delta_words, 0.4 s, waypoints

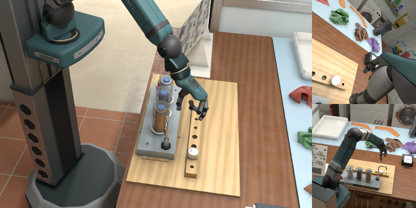R 136 838 912, -14 99 -5, 87 9 -48, 42, tips 15 7 124, 15 86 125, 6 43 74. Base. Camera 1096, 2 66 75, 100 -3 0

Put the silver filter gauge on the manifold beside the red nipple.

R right 30 down 59 near 3 tipaway 8 cw 9 tipleft 1 close 1t500500500i500500500m500500500 B500500500
